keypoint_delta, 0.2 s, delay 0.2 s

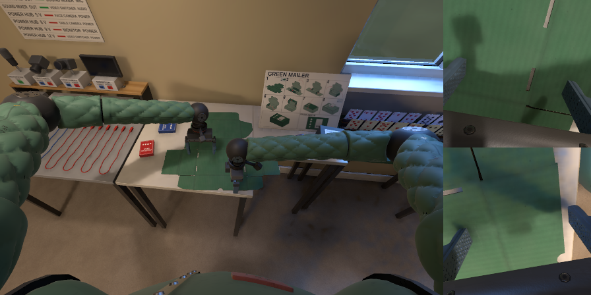R 59 736 425, 0 100 2, 0 2 -100, 110. L -98 719 566, 0 98 -20, -100 0 0, 110. Base. Head 0 50. Camera 754, 0 77 63, 100 0 0

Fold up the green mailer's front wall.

R499507499500499498500501507 L500523499501499502501499502 B500500500
